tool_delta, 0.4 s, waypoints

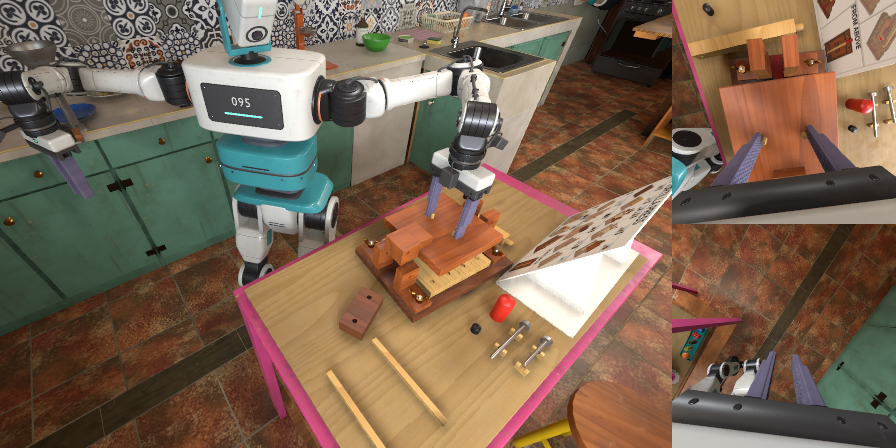R -649 502 663, 0 100 0, -87 0 49, 30. L 268 516 570, 0 100 0, 53 0 -85, 82. Base. Camera 678, 1 68 73, 100 -1 0

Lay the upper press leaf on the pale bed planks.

R500500500500500500500 L507496506500500505490 B500500500
